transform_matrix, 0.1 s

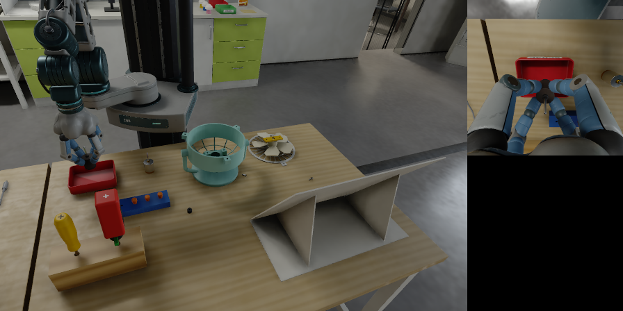R 420 -40 101, 0 0 -100, 34 94 0, 26, tips 0 -21 157, 22 0 157, 0 23 157, -23 0 157. Base. Camera 1036 395 654, -78 -1 -62, -7 99 8
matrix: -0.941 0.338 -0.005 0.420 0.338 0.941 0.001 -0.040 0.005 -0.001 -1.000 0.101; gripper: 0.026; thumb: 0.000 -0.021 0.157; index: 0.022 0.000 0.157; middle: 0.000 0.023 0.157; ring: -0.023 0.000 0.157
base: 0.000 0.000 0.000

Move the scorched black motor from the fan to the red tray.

matrix: -0.941 0.339 -0.001 0.421 0.339 0.941 -0.002 -0.041 0.000 -0.002 -1.000 0.101; gripper: 0.011; thumb: 0.000 -0.007 0.150; index: 0.001 0.000 0.146; middle: 0.000 0.002 0.146; ring: -0.001 0.000 0.146
